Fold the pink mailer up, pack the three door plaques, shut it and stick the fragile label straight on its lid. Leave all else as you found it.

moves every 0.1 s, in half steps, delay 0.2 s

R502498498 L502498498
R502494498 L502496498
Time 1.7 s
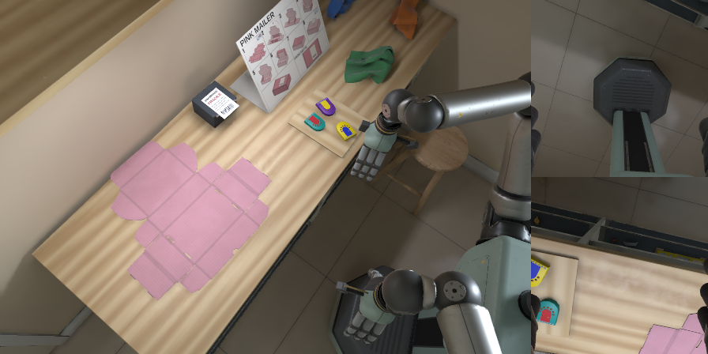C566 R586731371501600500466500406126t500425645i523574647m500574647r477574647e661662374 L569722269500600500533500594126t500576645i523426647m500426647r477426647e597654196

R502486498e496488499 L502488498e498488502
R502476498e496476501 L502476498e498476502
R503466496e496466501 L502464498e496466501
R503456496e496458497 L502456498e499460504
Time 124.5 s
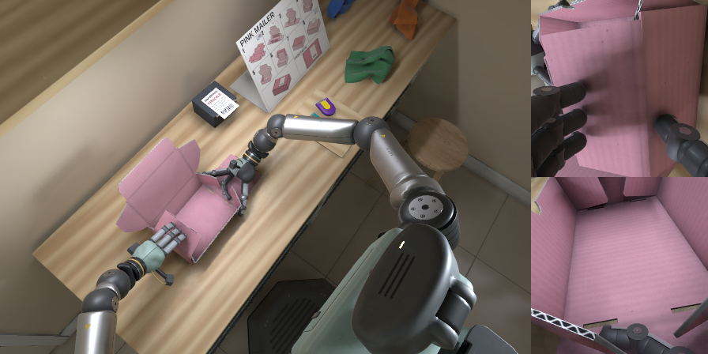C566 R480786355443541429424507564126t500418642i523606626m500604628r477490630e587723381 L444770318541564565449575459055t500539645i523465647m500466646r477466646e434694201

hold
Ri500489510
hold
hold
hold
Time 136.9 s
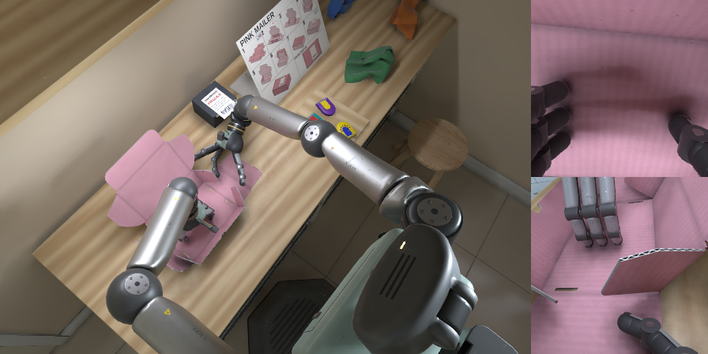C566 R474782374464540416411511544126t500407634i523594636m500600631r477504644e547712370 L458789334501600501444502417080t500550645i523452647m500452647r477452646e449682267

R524502453502498502500
R535506461505498509500i500499501r500501500 Li500502500
R531510473506498515500i500498501
R518514479509502520500i500497502 Lt500497501m500499500
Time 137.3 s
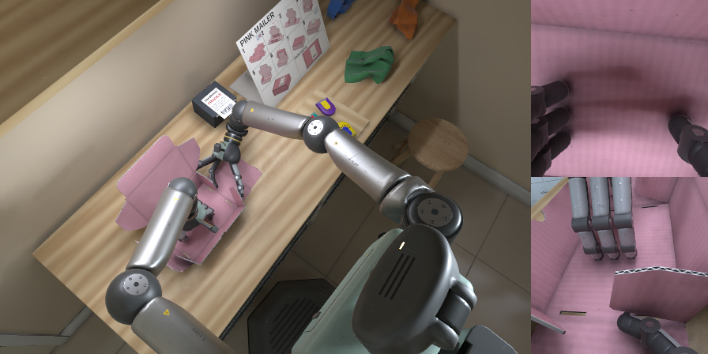C566 R475782364466541415409511541126t500407634i523594636m500602630r477504644e549709372 L458789334501600502444502417080t500550645i523452647m500452647r477452647e449682267

R505516483511508520500i500496503
R499512482506516511500i500495503 Li500500499r500498500
R496506479502522502500i500494504 Li500499500
R494500475497522495500r500502502 Li500499500
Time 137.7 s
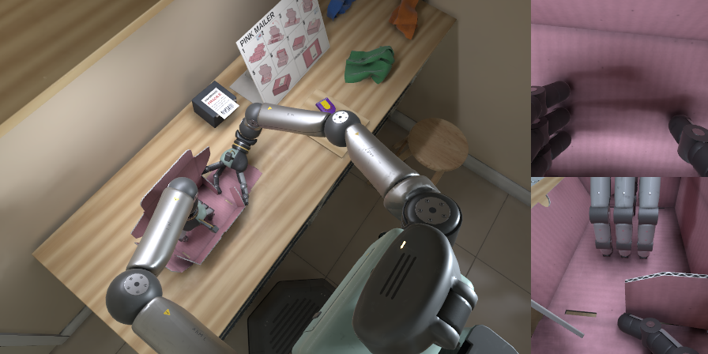C566 R477785361457541420411495545126t500407634i523594636m500601630r477504643e564713380 L458789334501600502444502417080t500550645i523453647m500452647r477452647e449682267

R494498479493520491500t500501501i500497503r500502504 Lr500497500
R495498483493512493500t500506504
Rt500511506r500501502
R497500491498500498500t500513508i500492506 Lt500496501
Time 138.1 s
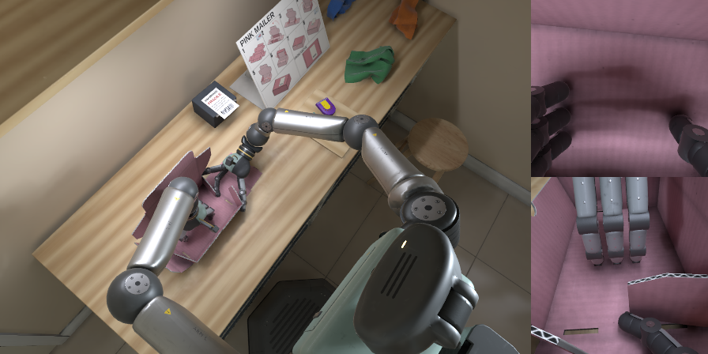C566 R476784358446541426419499558126t500405633i523596635m500601631r477505646e578720381 L459789334501600501444501417080t500550645i523452646m500452647r477452647e449682267

Rt500515508i500495504r500499498
hold
hold
Rt500493497 Lr500497500
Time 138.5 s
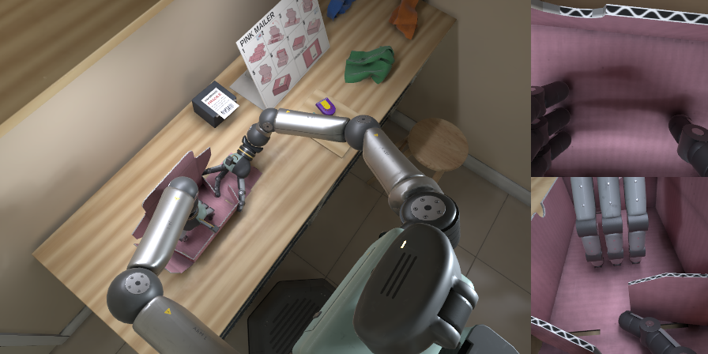C566 R476784358446541426419500559126t500415639i523598634m500601631r477505645e580721381 L458789334501600501444501417080t500550645i523452646m500452647r477452647e449682267

Rt500496499
hold
Rt500502502i500495504 Lt500496500
Rt500502502
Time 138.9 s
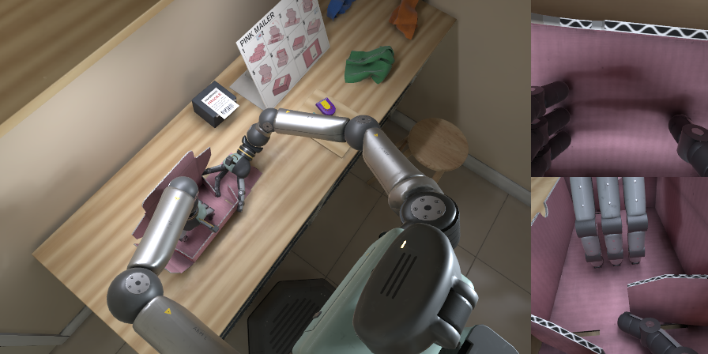C566 R476784358446541426419500559126t500412638i523597634m500601631r477504645e580721381 L458789334501600501444501417080t500550645i523452646m500452647r477452646e449682267

hold
Ri500496503
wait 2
R491502492497500495500
R487500496495500493500 Li500501501
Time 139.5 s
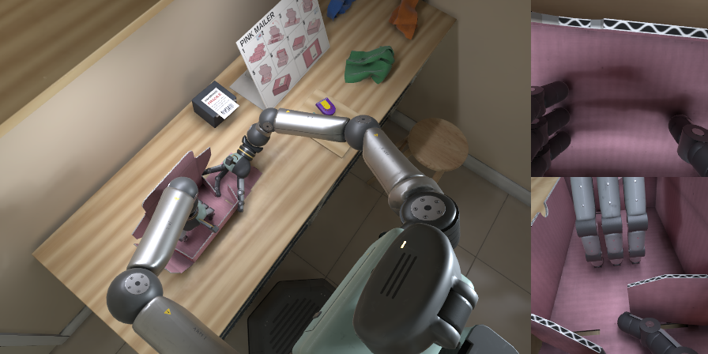C566 R476784358446541426419500559126t500410637i523598633m500601631r477504644e580721381 L458789334501600501444501417080t500550645i523452646m500452646r477452646e449682267

R489498494493500493500
R491498492493500491500 Lr500497501
R493506493
R493514493
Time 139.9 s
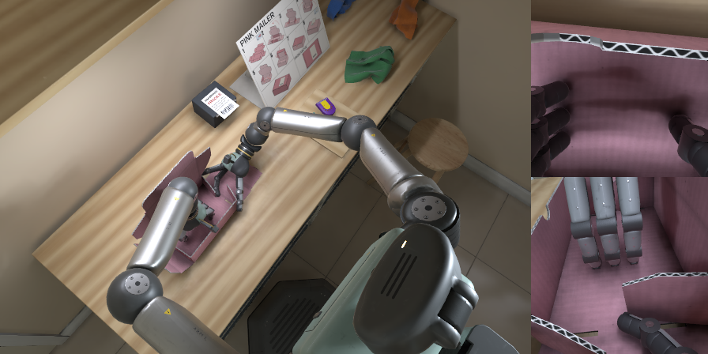C566 R476784358447540425420505559126t500410637i523595636m500601631r477504644e577720381 L458789334501600501444502417080t500550645i523452647m500452647r477451646e449682267

R493514493 Lr500498500
Ri500499501r500501500
Li500501500r500499500
Ri500501500r500503501
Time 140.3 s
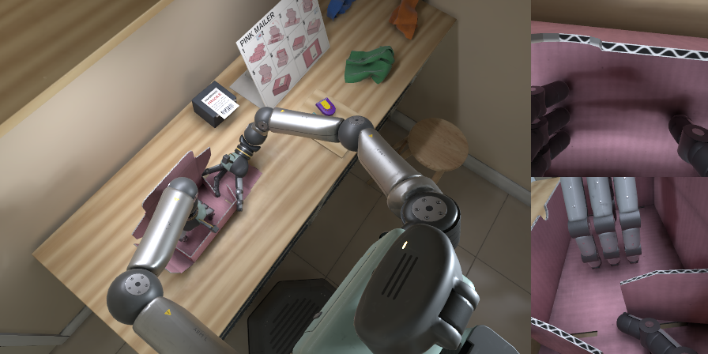C566 R475785358448540425419507559126t500408636i523595636m500601631r477503644e575720380 L458789334501600502444502417080t500550645i523452647m500452647r477451647e449682267

Rt500499499i500502498
Rt500497498i500504497r500503502
Ri500504497r500504503
Ri500504496r500505504
Rt500502502r500506505
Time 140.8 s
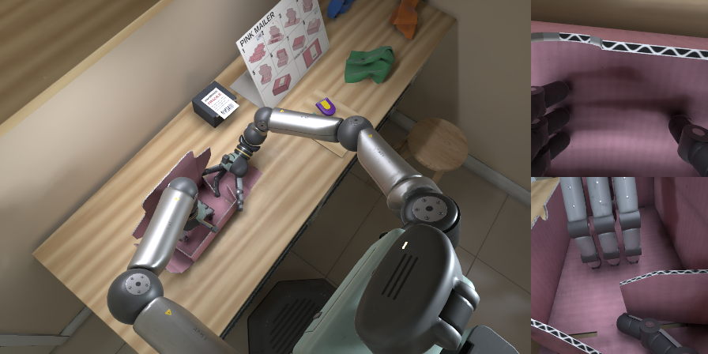C566 R475785358448540424419507559126t500406635i523596635m500601631r477503643e574720380 L458789334501600501444502417080t500550645i523452647m500452647r477451647e449682267

Rt500505503i500499501r500508505
Lr500499500
Lt500495501r500500501
Rt500501501i500494505r500502500 Lr500501500
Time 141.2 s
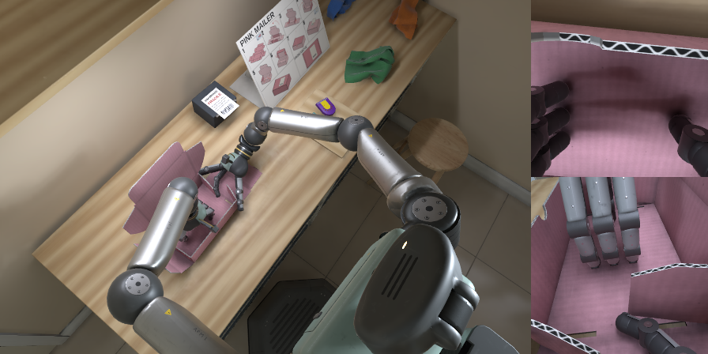C566 R475785358448541425419507559126t500405634i523600631m500601631r477503644e574720380 L458789334501600501444502417080t500550645i523452647m500452647r477451647e449682267

Rt500502502i500491507r500504500 Lm500499500
Rt500504503r500506501 Lm500499500
Rt500507505r500508502 Lm500499500
Rt500507505r500509503
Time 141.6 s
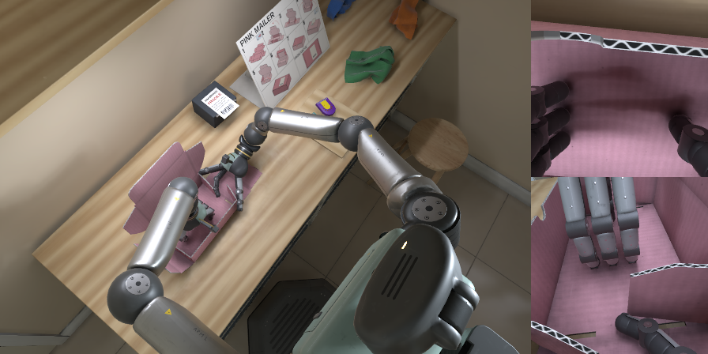C566 R475785358448540425420507559126t500406634i523599632m500601631r477502643e575720380 L458789334501600501444501417080t500550645i523452647m500452647r477451647e449682267

Rr500509504
hold
Rt500497498i500500499r500500502
R495510493t500494495i500502497r500499502
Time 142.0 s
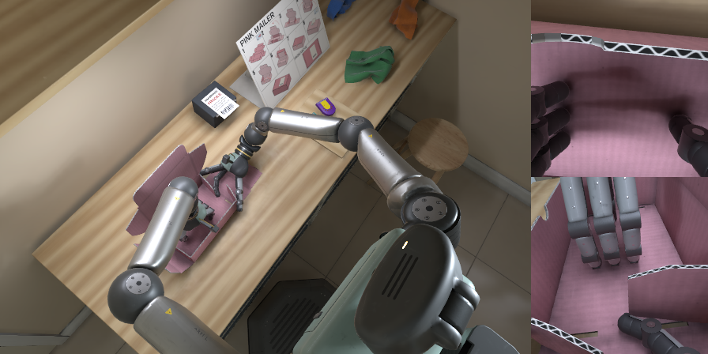C566 R475785358448540424419507559126t500408636i523597634m500601631r477505643e575720380 L458789334501600501444501417080t500550645i523452647m500452646r477451646e449682267

Rt500493494i500503497r500499503
Rt500495495i500502498r500501503
Rt500498498i500500501r500504504
Rt500503502i500497503r500508503
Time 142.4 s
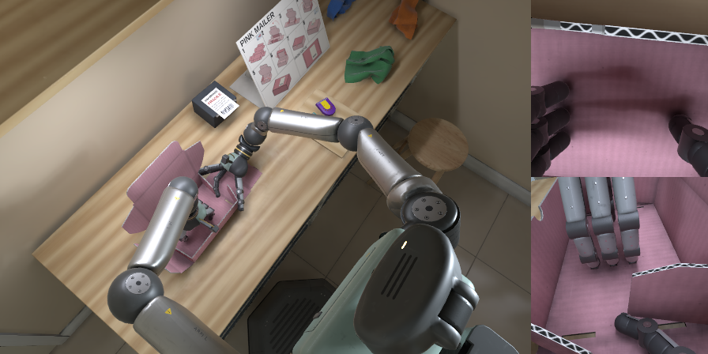C566 R475785358448541425419506559126t500402631i523600631m500601631r477501644e574720380 L458789334501600501444501417080t500550645i523452647m500452646r477451646e449682268

Rt500509507i500494506r500511503 Lm500499500
Lt500494500m500499500r500502500
Rr500504500 Lm500500501
Rt500505504i500493506r500504501 Lm500500501
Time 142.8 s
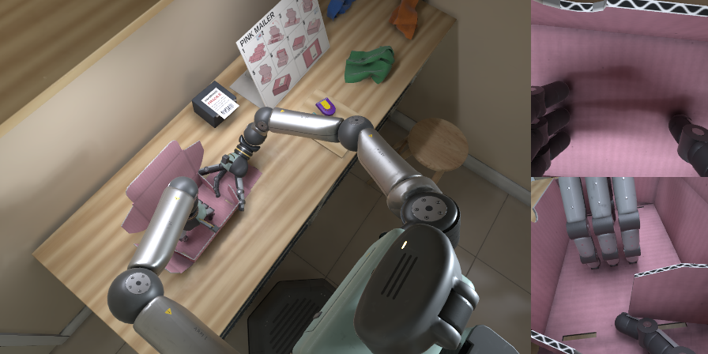C566 R475785358448540425420507559126t500404632i523601631m500601631r477503644e575720380 L458789334501600501444501417080t500550645i523452647m500452646r477451646e449682267

Rr500504501
Lr500502501
Rr500505503
Rr500506504 Lt500494501r500501501
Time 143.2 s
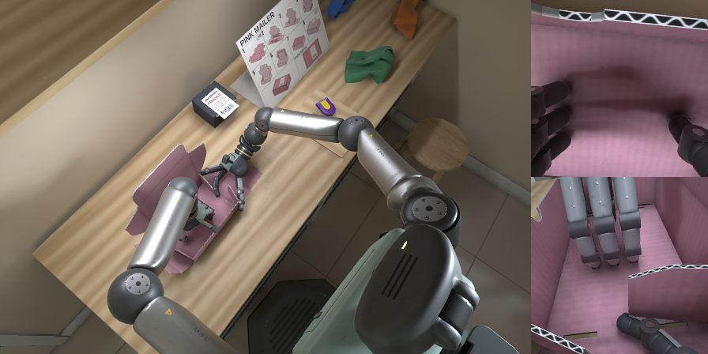C566 R475785358448540425420507559126t500405633i523599632m500601631r477504643e575720380 L458789334501600501444502417080t500550645i523452647m500452647r477452646e449682267

L501516496
L501500496
L501480496m500500499
L500462498m500500499r500501500
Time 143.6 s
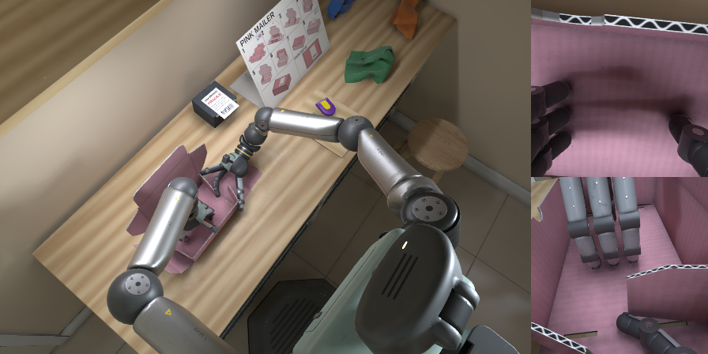C566 R475785358448540425420507559126t500406634i523598633m500601631r477503644e575720380 L458788334501600501444502417080t500550645i523452647m500452647r477452647e449682267

Rr500503500 L500454498t500502500r500500499
Rr500504501 L501470496t500504499i500499500r500499499
Rr500506501 L499488496
Rr500507502 Lt500503499r500499500
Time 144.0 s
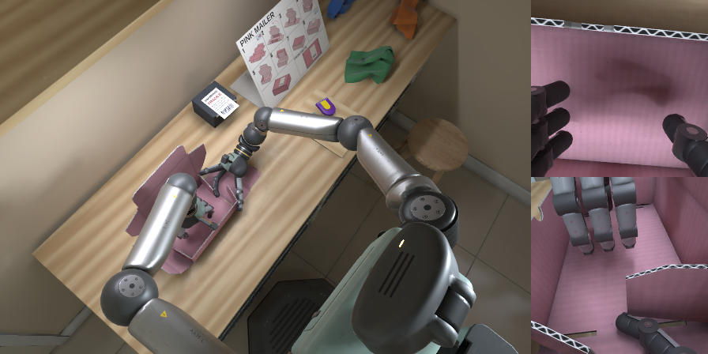C566 R475785358448540424420507559126t500406634i523598634m500601631r477503644e575720380 L458781334501600501444502417076t500546646i523453647m500452646r477453647e448679266

Rr500508503 Lt500502500
Rr500509504
L500500498
hold
L499502496
hold
L499500496
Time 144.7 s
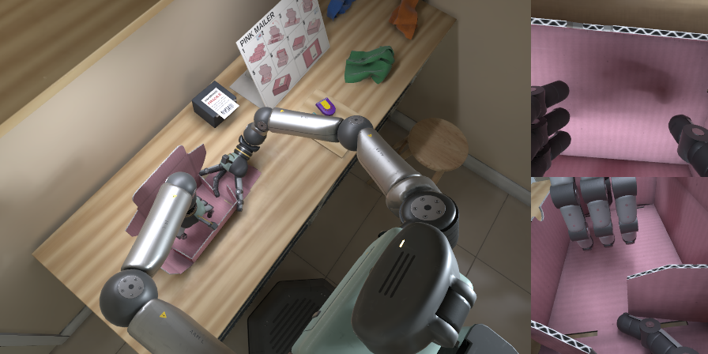C566 R475785358448540424419507559126t500407635i523598633m500601631r477504643e575720380 L458781334501600501444502417080t500550645i523452647m500452646r477452647e448678266

hold
hold
L498458498507502497500t500496500i500503500m500504500r500504500
L498416498512502492500t500493500i500507500m500508500r500507500
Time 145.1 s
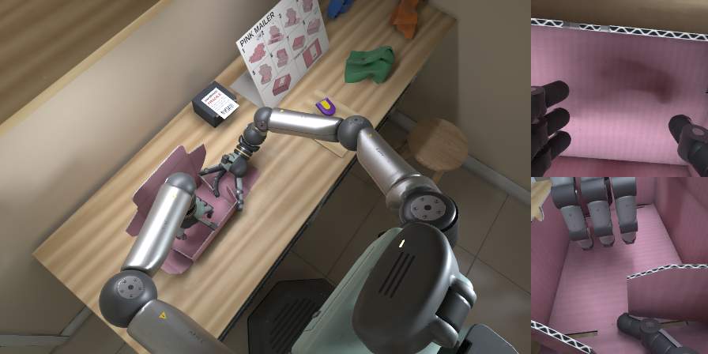C566 R475785358448540424419507559126t500407635i523598633m500601631r477504643e575720380 L458781333501600501444502417080t500550645i523452647m500452646r477452647e447678265

L496396497514500490500t500490500i500510500m500511500r500510500
L495402495514500490500t500490500i500510500m500506500r500505500e480452450
L490412490516500489500i500505500m500505500r500505500
L483430481521500485500i500503500m500503500r500504500
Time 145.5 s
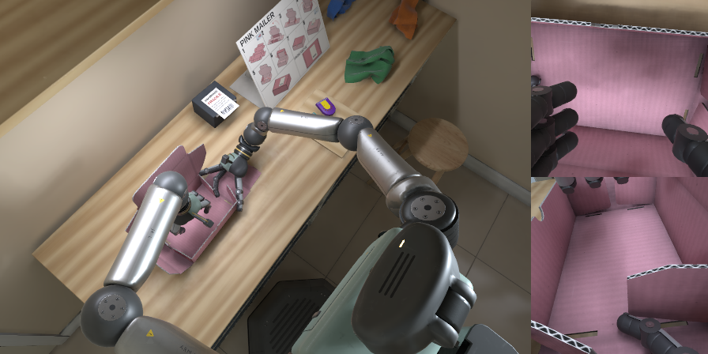C566 R475785358448540424419507559126t500407635i523598633m500601631r477504643e575720380 L458764334506599509444511418065t500543645i523460647m500460646r477460647e444671258

L475454467523500482500i500502500r500503500
L469472458528500480500t500492499i500506499m500506500r500505500
L461486447525500482500t500499500i500501500m500500501r500501500
L453492433523500484500m500500501
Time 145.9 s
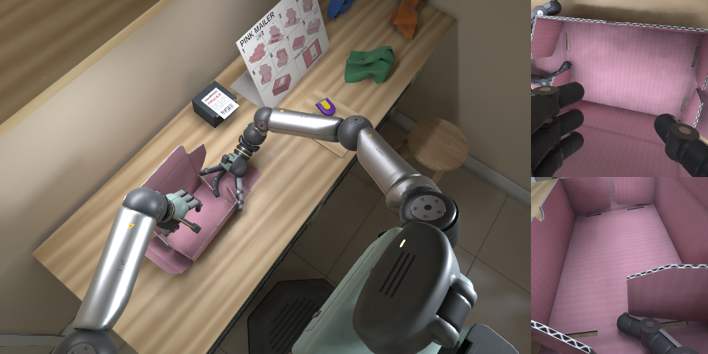C566 R475785358448540424419507559126t500407635i523598633m500601631r477504643e575720380 L454751329517595525446530421056t500538645i523464647m500464646r477463647e437666240

L450496424521500485500m500499500e491522385
L445500417518500487500t500502500
L444500415517500487500
L444502415517500487500
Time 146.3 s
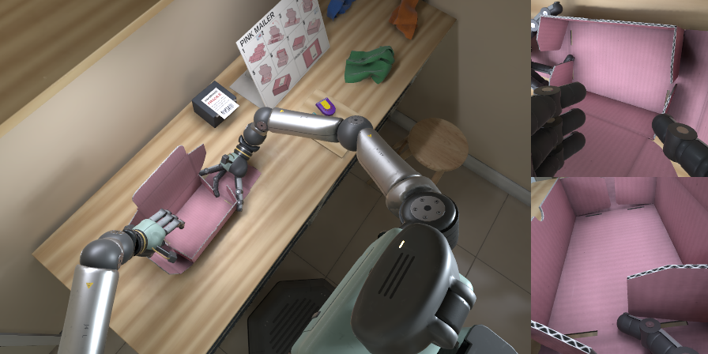C566 R475785358448540424419507559126t500407635i523598633m500601631r477504643e575720380 L443749315527587541451549428054t500536645i523465647m500465647r477464647e432672214

L446502416516500489500
L448502422516500491500
L468500450509500493500
L489500482
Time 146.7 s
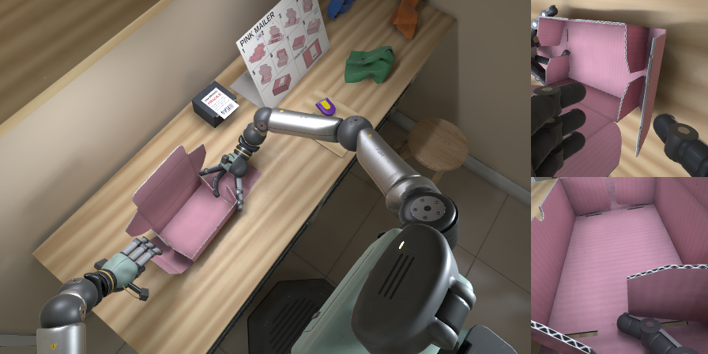C566 R475785358448540424419507559126t500407635i523598633m500601631r477504643e575720380 L431749297534579551456562435055t500537645i523465647m500465647r477464647e435677192

hold
hold
Rr500501501
hold
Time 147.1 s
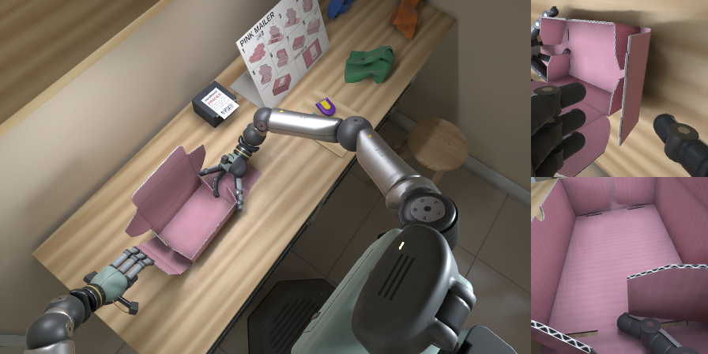C566 R474785358448540424419507559126t500407635i523598633m500601631r477504644e575720380 L428749293536576553457564437055t500537645i523465647m500465647r477464647e437679186

Rr500502502
Rr500503503 L502498502
Rr500504503
Rr500506504 L502498500
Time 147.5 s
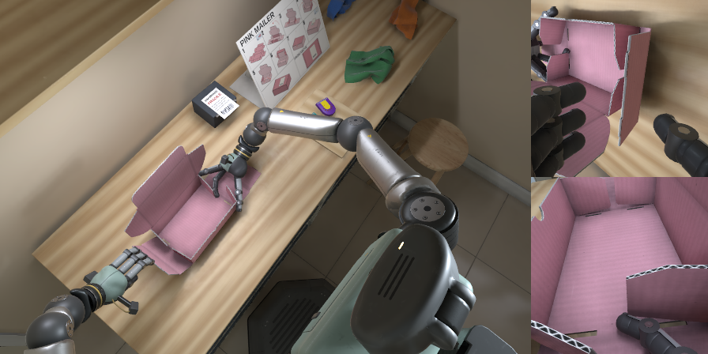C566 R474785358448540424420507559126t500407635i523598634m500601631r477503644e575720380 L428749293536577553457564437055t500537645i523465647m500465647r477464647e437679186

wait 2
Ri500505495r500503500
Ri500506494r500505499
Ri500506494r500507499
Ri500506495r500507501
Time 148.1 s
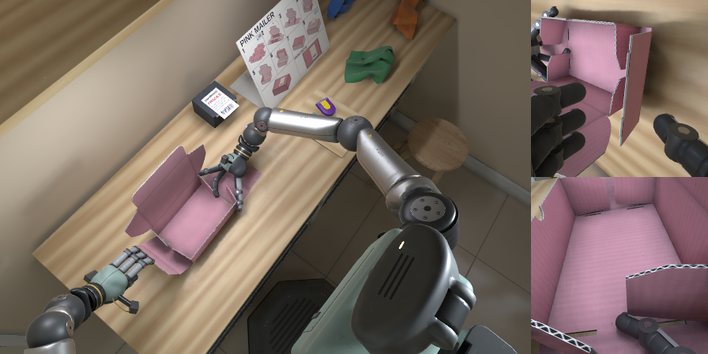C566 R474785358448540425420507559126t500407635i523599632m500601631r477503644e575720380 L428749293536577553457564437055t500537645i523465647m500465647r477464647e437679186

Rr500507503
Ri500503497r500506504
hold
hold
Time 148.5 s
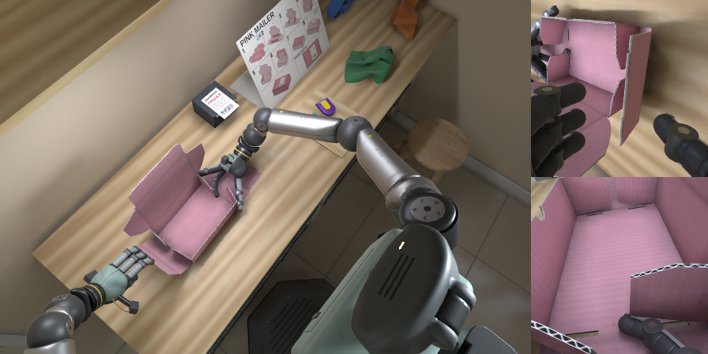C566 R475785358448540424419507559126t500407635i523603628m500601631r477505642e575720380 L428749293536577553457564437055t500537645i523465647m500465647r477464647e437679186

hold
L484532475505500495500
L468566452512500492500
L465586445512500492500e507526485
L471590454507500495500e500526500
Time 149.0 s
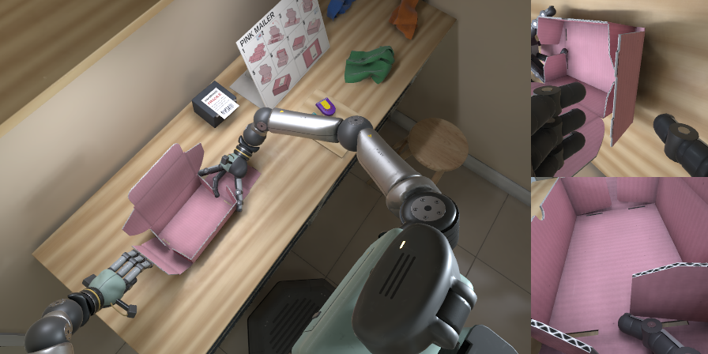C566 R475785358448540424419507559126t500407635i523603629m500601631r477505643e575720380 L426754289538575555459567438055t500537645i523465647m500465647r477464647e437680185

L484594475500500500500e495530517
L502592498495498503500e489534527
L524564535500498502500e488528532
L543526566509500495500
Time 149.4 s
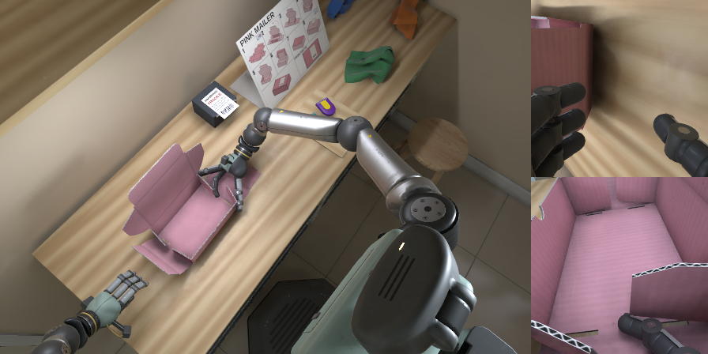C566 R475785358448541425419507559126t500407635i523603629m500601631r477504643e575720380 L421774282540572557460570441055t500537645i523465647m500465647r477464647e438686184

L555502579518500489500
L554494576523498486500
L544494562518498489500
L536492551511500494500
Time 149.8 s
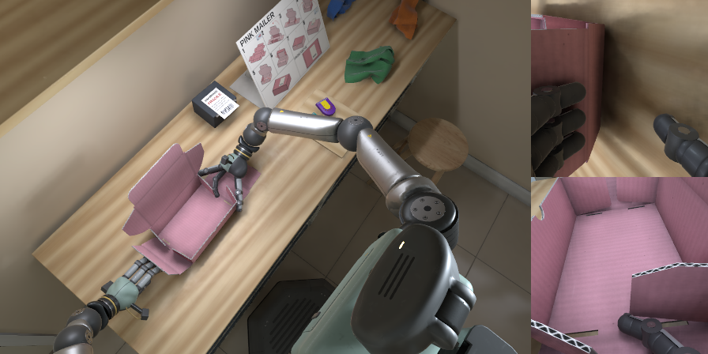C566 R474785358448540424419507559126t500407635i523603629m500601631r477504643e575720380 L430780296543564563464576446055t500537645i523465647m500465647r477464647e436693191

L531484542508500499500
L530474538507500505500
L531466534506500513500i500499500
L531464534504498521500
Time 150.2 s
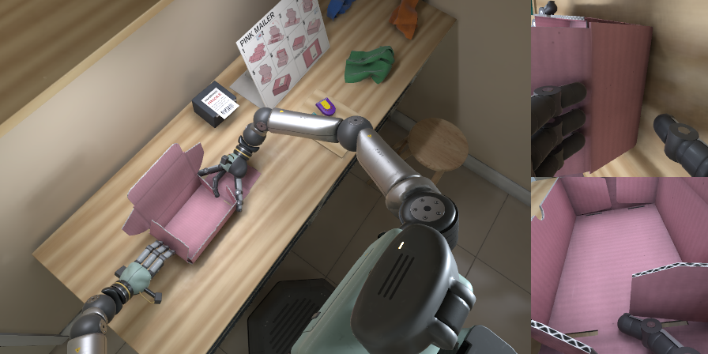C566 R474785358448540424419507559126t500407635i523603629m500601631r477504643e575720380 L437777306545557568467582453055t500537645i523465647m500465647r477464647e435697194

L528474537502498523500i500498500e494482513
L526484537499498520500
L516492525498498512500i500497500
hold
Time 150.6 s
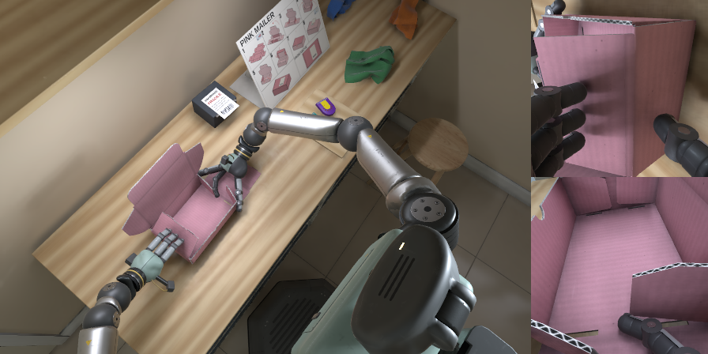C566 R475785358448540425419507559126t500407635i523603629m500601631r477504643e575720380 L443771314536561570456578455055t500537645i523465646m500465647r477464647e435694194

hold
hold
Lt500498500
R503508496 Li500500501
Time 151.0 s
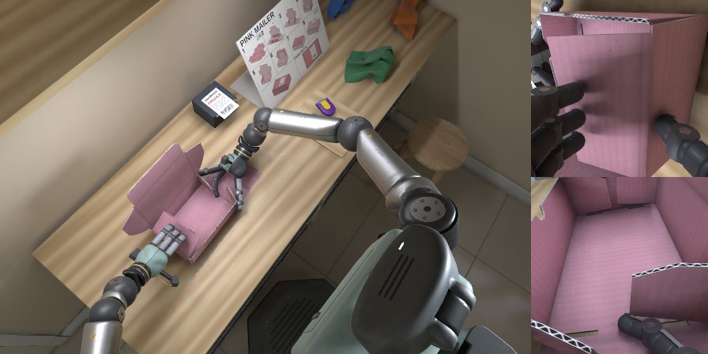C566 R474785358448541425419507559126t500407635i523603629m500601631r477504643e575720380 L444770316534563570454576454056t500538645i523463646m500465647r477464647e434693196

R503504496
R500502498e492492501
Ri500502498r500499502
Ri500503497r500498502 L504500501t500497500i500501500
Ri500504496r500497502
